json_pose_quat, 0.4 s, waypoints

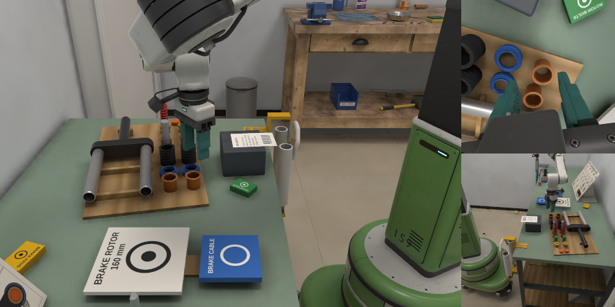R 574 -184 107, 0 0 -100, -25 97 0, 49. Base. Camera 840 590 558, -36 -79 -49, -91 42 0
{"arm": {"position": [0.574, -0.184, 0.107], "rotation": [0.003, 0.127, -0.992, 0.001], "gripper": 0.049}, "base": [0.000, 0.000, 0.000]}

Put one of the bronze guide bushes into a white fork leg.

{"arm": {"position": [0.587, -0.175, 0.050], "rotation": [0.002, 0.139, -0.990, 0.001]}}
